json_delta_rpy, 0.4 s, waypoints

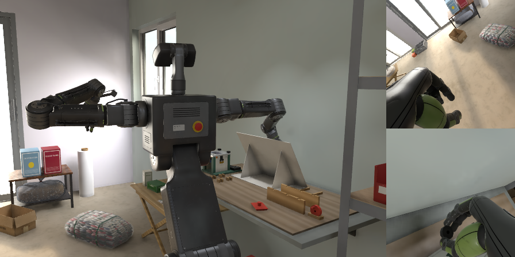R 218 -744 109, 6 5 -100, -72 -69 -8, 17, tips 16 32 124, 23 65 125, 6 64 125, -10 42 56, -22 42 51. L 329 327 353, 0 1 -100, -94 -34 -1, 9, tips 15 -29 124, 15 -64 125, 7 -44 74, -10 -40 66, -22 -39 60. Base. Camera -1270 533 571, 90 -42 -14, -42 -91 0

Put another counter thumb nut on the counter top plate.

{"right": {"position": {"x": 0.0, "y": 0.0, "z": 18.0}, "rotation": {"roll": 0.1, "pitch": 0.1, "yaw": 0.0}, "grip": 0.03, "thumb": {"thumb_x": 1.0, "thumb_y": 12.0, "thumb_z": -3.3}, "index": {"index_x": -1.0, "index_y": -6.4, "index_z": -1.6}, "middle": {"middle_x": -0.2, "middle_y": -5.9, "middle_z": -2.1}, "ring": {"ring_x": 0.5, "ring_y": -1.2, "ring_z": 0.9}, "little": {"little_x": 0.3, "little_y": 0.0, "little_z": -0.2}}, "left": {"position": {"x": 0.1, "y": 0.6, "z": -0.4}, "rotation": {"roll": -0.2, "pitch": 0.3, "yaw": -0.2}, "thumb": {"thumb_x": -0.1, "thumb_y": -0.2, "thumb_z": 0.0}, "index": {"index_x": -0.1, "index_y": 0.3, "index_z": -0.1}, "middle": {"middle_x": 0.0, "middle_y": 0.0, "middle_z": 0.1}, "ring": {"ring_x": 0.0, "ring_y": 0.1, "ring_z": 0.0}, "little": {"little_x": -0.1, "little_y": -0.8, "little_z": -0.8}}, "base": {"forward": 0.1, "left": 0.2, "turn_left": 0.0}}
